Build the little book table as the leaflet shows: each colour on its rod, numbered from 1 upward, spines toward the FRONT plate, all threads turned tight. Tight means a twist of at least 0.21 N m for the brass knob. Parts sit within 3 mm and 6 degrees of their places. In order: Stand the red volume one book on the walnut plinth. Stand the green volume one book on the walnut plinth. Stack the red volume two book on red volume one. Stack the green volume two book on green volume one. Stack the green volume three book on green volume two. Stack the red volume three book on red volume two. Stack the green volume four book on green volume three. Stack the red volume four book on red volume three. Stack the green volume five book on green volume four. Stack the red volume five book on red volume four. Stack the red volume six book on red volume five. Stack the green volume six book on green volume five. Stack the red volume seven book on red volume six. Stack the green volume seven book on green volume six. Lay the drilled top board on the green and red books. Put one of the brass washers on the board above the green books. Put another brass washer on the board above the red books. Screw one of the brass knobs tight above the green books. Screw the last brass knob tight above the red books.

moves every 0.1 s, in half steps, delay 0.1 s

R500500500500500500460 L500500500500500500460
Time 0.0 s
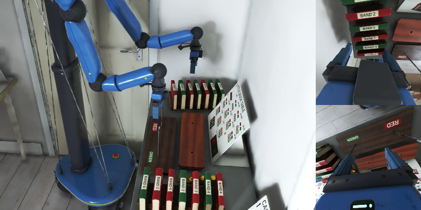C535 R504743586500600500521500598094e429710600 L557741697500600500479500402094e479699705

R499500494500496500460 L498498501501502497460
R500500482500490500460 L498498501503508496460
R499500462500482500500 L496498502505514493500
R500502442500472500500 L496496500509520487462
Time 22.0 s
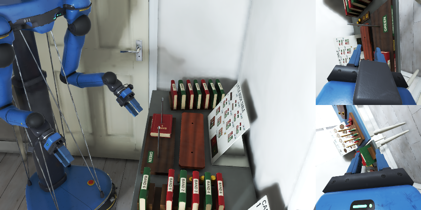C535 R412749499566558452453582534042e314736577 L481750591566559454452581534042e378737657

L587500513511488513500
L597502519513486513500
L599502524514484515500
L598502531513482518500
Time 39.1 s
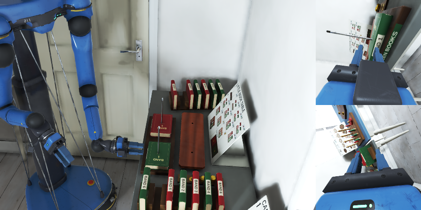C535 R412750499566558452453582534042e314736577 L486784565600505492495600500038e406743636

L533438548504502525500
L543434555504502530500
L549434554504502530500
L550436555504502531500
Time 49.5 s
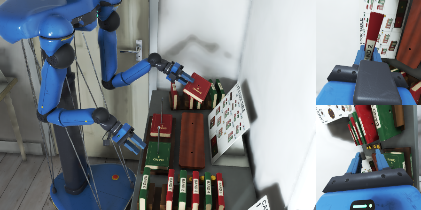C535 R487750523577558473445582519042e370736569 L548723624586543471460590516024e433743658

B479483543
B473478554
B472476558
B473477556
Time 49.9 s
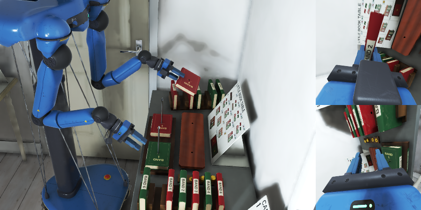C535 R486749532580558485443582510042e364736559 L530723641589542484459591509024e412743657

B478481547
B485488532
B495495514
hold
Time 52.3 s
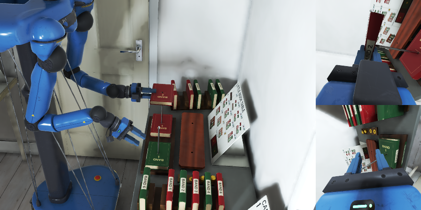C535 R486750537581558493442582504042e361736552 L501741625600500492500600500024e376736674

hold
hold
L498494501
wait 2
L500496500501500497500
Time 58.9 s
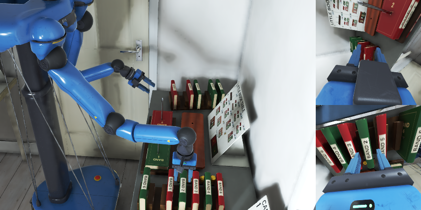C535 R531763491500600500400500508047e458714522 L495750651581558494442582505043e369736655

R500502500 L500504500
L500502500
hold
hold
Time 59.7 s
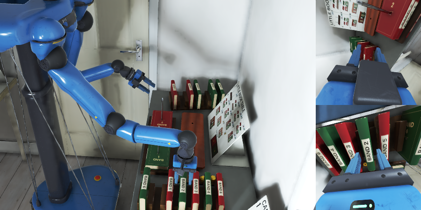C535 R532770492500600500400500508047e458713522 L495750651581558494442581505043e369736655

R500546500499500498500
R500532500
R500516500
R500506500
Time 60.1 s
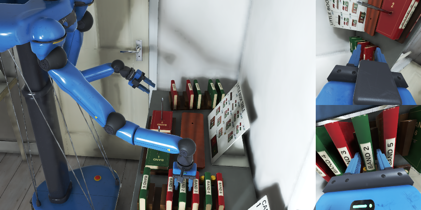C535 R532777492500600500400500508047e458714522 L495750651581558494442581505043e369736655

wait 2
R500498500500500500460
R500498500500500500460
R500498500500500500460
hold
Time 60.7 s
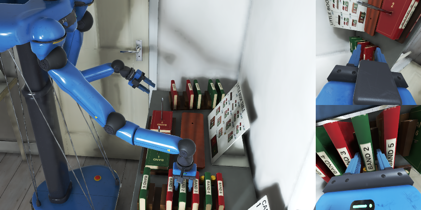C535 R532778492500600500400500508046e458714522 L495750651581558494442581505043e369736655

R500500500500500500461
hold
R500500500
R500492500
R500482500
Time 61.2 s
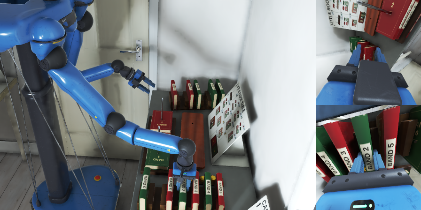C535 R532777492500600500400500508029e458714522 L495750651581558494442581505043e369736655

R500458500
R498436501498500496500
R494414501499500489500
R489404501500500482500
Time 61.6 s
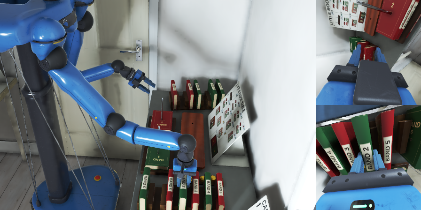C535 R532768492502600499400502508029e456716523 L495750651581558494442581505043e370736655

R487406504498500474500
R480416510497498468500
R477430525497498463500
R474444542497500463500
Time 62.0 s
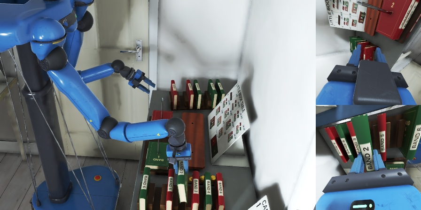C535 R528747495527596498404527507029e446725525 L495750651581558494442581505043e370736655

R473456558497500463500
R470464566497500463500
R470470571497500463500
R472474570497500463500
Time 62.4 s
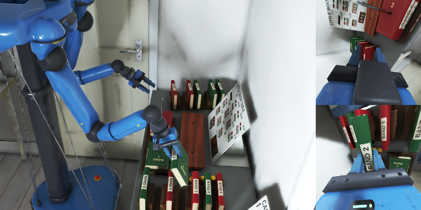C535 R522739507550586496414550507029e429736535 L495750651581558494442581505043e369736655

R471478568498500461500
R470482569498500461500
R468486570497498463500
R468488570497498463500
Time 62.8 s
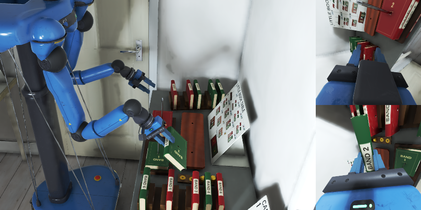C535 R516735522573568494432573506029e407742545 L495750651581558494442581505043e370736655

R468494570498500461500
R467498568496500462500
R467500568496498462500
R468504565497498463500
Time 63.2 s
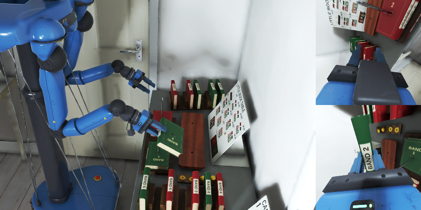C535 R509734538589545492456590503029e381741548 L495750651581558494442581505043e370736655

R470506560499500467500
R473508554498500470500
R476510550497498472500
R479512546499498476500
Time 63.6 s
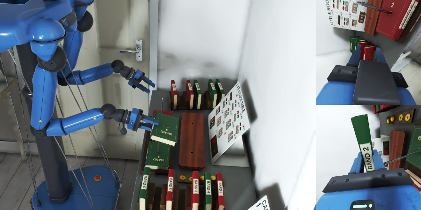C535 R502737550597521491479598502029e367738542 L495750651581558494442581505043e369736655

R480510541500498478500
R481510538498498479500
R483508533497498481500
R486506525499498485500
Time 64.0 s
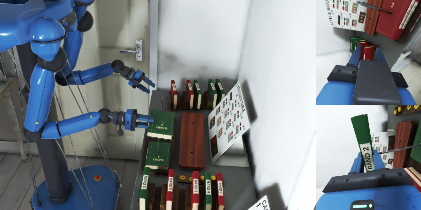C535 R498740559600506492494600500029e365736535 L495750651581558494442581505043e369736655

R491502513499500489500
hold
R501496502
hold
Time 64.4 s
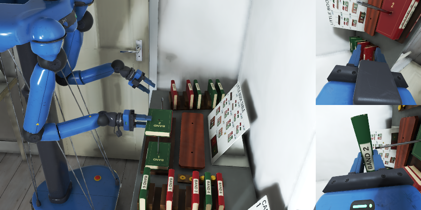C535 R496741562600500492500600500029e365736533 L495750651581558494442581505043e369736655

R500496500
R501498497
R502502499501500497500
R502504499
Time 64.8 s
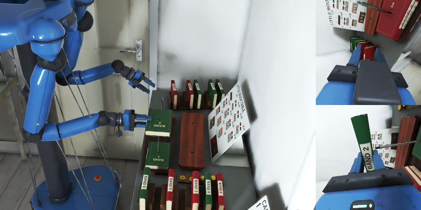C535 R497741562600500492500600500029e365736533 L495750651581558494442581505043e369736655

R500506500
R500510500
R500512500
R500512500
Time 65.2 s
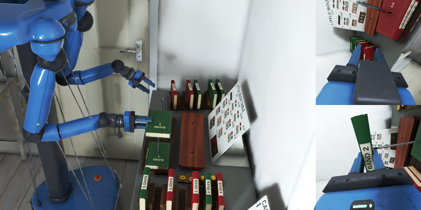C535 R497743562600500492500600500029e366736534 L495750651581558494442581505043e369736655

R500516500
R500508500
hold
hold
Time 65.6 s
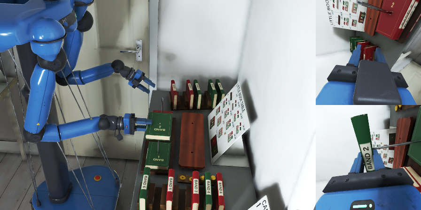C535 R497746562600500492500600500029e366736534 L495750651581558494442581505043e369736655

hold
hold
R498494501
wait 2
R500496500
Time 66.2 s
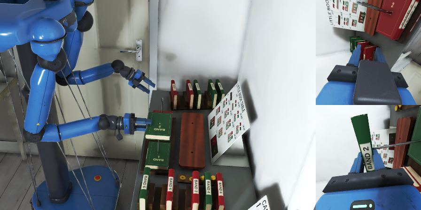C535 R497746562600500492500600500029e366736533 L495750651581558494442581505043e369736655

hold
R500498500
R500514500
R500534500
R500556500
R500576500
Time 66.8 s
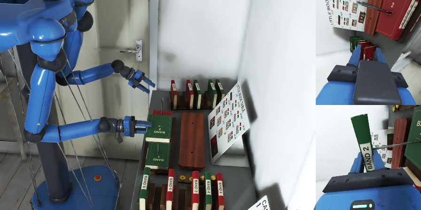C535 R497753562600499492501600500029e367737534 L495750651581558494442581505043e369736655

R500586500
R500584500
R499580503
R499572503
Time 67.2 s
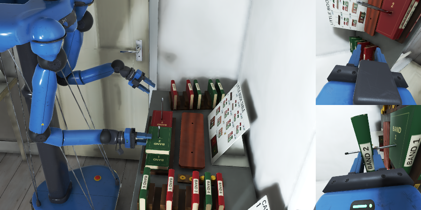C535 R497773562600499492501600500030e372739536 L495750651581558494442581505043e369736655

R500552500
R500530500500500500510
R500512500500500500506
R500502500
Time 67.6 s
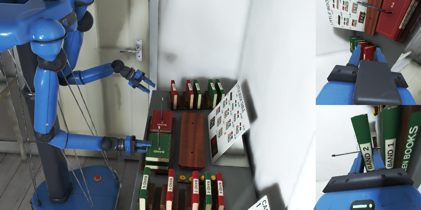C535 R497781562600500492500600500030e376740538 L495750651581558494442581505043e369736655

hold
hold
R498500501
R496500500
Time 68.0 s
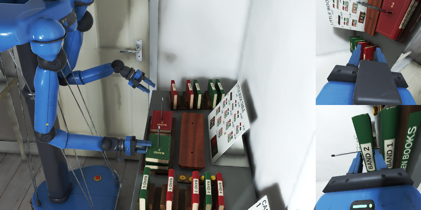C535 R497781562600500492500600500036e376740538 L495750651581558494442581505043e369736655

R485502501
R474504502
R468504503
R467502501
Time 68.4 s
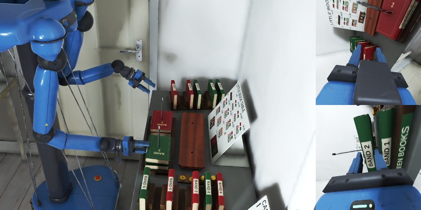C535 R492782562600499492501600500036e374739536 L495750651581558494442581505043e369736655

R471498501
R476492501501500502506
R477484498501500506500
R477476494500500513500
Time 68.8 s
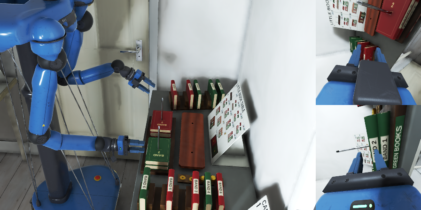C535 R486780562600503492497600500036e370737531 L495750651581558494442582505043e369736655

R484468486500500522500
R492460479504502530500
R498454479503500528500
R501456479502500521500
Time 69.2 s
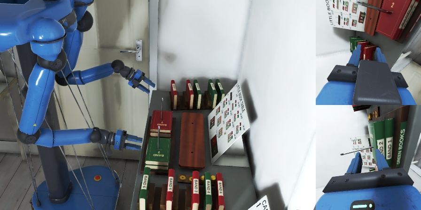C535 R484771558597523492477597502042e360733529 L495750651581558494442582505043e369736655

R502456477501500520500
R503458474501500520500 L504498500500500500497
R503458470500500518500 L509492500
R503460470502500517500 L513486500499500498500
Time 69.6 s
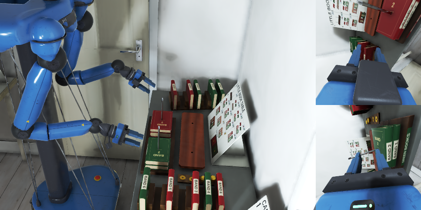C535 R485761551593537492463593503042e354731535 L496749651581558494442582505043e371736655

R503460470502500517500 L515484499500500496500
R504458460501500520500 L527474500501500493500
R505456448502500526500 L544458498500500491500
R505460451501498524500 L549452500500500491500
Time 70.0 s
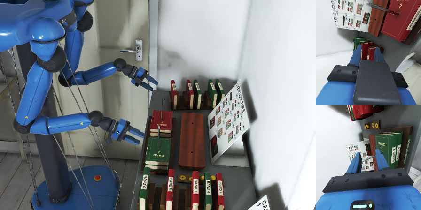C535 R485753543586550492450587505042e355733547 L502743651584554494447584505040e377738655

R504474462500498518500 L540462500501500493500
R503488474501500511500 L526476498500500496500
L511488499
R499498498501500502500
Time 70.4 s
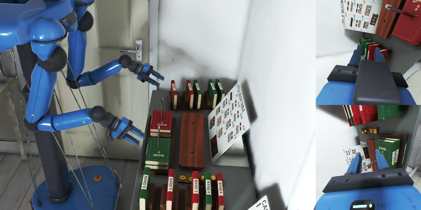C535 R486749537582557494443582505042e361735553 L508738651586551494449586505040e385740655

hold
hold
hold
hold
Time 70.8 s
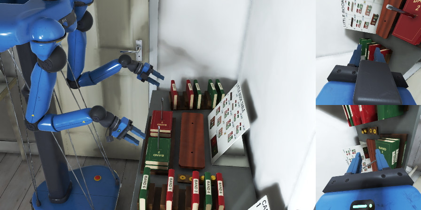C535 R486749537581558494442582505042e361736553 L508737651586551494449586505040e385740655

R502504499
hold
hold
hold
B502500499
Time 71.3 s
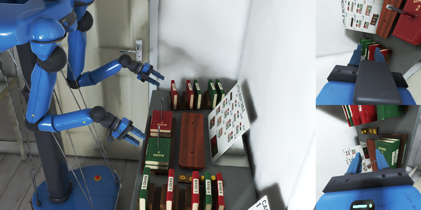C535 R486749537581558494442582505042e362736553 L508737651586551494450586505040e385740655

B507501496
B513502490
B520502485
B526503480
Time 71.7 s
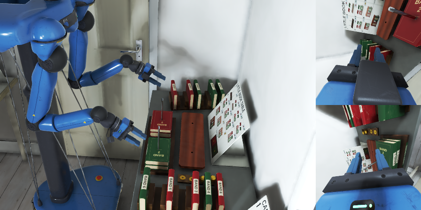C535 R488749535581558492443582506042e366736553 L512737648586550492450586506040e392740655

B532503476
B536503472
B539503470
B540504469
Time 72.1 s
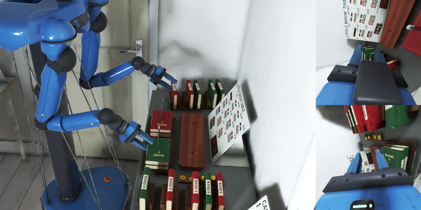C535 R499749526580558485443582511042e377736555 L534737636585551484450586510040e412740654

B541504468
B540504469
B538504471
B534503473
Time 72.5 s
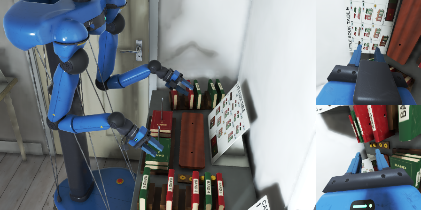C535 R509750515578558477445582517042e391736555 L554738621583551476451586515040e434740651

B529503477
L496498500 B524502482
B517502486
B510501492
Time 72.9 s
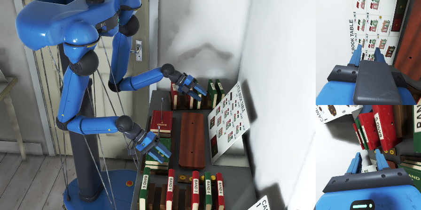C535 R515750508577558473446582520042e399736555 L565738611581551472452586518040e448740648

hold
hold
L503502514500498504500
L512508532501496511500
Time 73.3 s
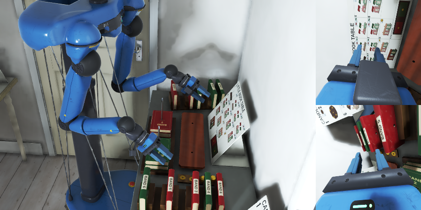C535 R515749507577558472446582520042e399736555 L567738610581551471452586518040e450741647

L526518556503494519500
L534526577504490525500
L538528589504488530500
L537528596504488531500
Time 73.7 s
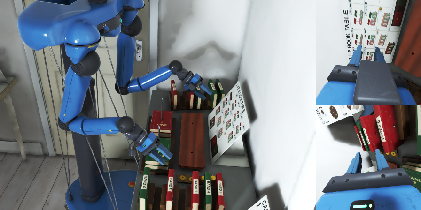C535 R515750507577558472446582520042e399736555 L573742624574564477438577516040e461742642

L537528596505488533500
L537528596505488533500
L538528598504488531500
L537526596504488531500
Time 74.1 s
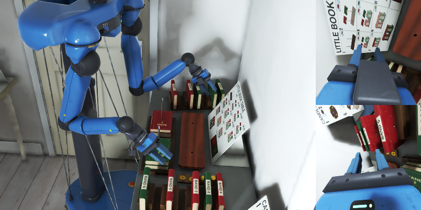C535 R515749507577558472446582520042e399736555 L581748646557580484420559512040e482742644

L536526594505486533500
L536526594507486532500
L534524595506488530500
L535524597504488531500
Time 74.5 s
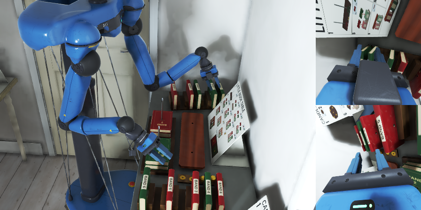C535 R515749507577558472446582520042e399736555 L589755667537593492408538506040e502736652

L536524594504488531500
L535524592506488530500
L534522590506488530500
L530518583504490527500
